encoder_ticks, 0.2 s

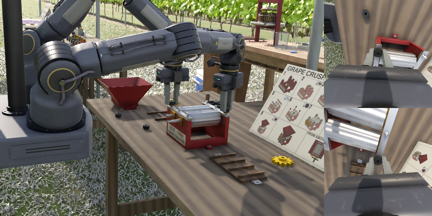R joints 1 77 47 41 -66 85 -79, 656 -68 136, 0 0 -100, 93 36 0, 22. L joints -46 59 -45 88 23 51 94, 508 67 136, 0 0 -100, 100 6 0, 23. Torso joints 589. Base. Camera -107 -1262 519, 38 88 -27, 92 -39 4
2061,2926,2587,2513,1302,3012,1148,22,1527,2717,1535,3053,2311,2629,3114,23,589,0,0,2048

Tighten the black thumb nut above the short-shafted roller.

2051,2921,2554,2508,1332,3002,1482,0,1563,2693,1596,3051,2243,2620,2842,0,589,0,0,2048
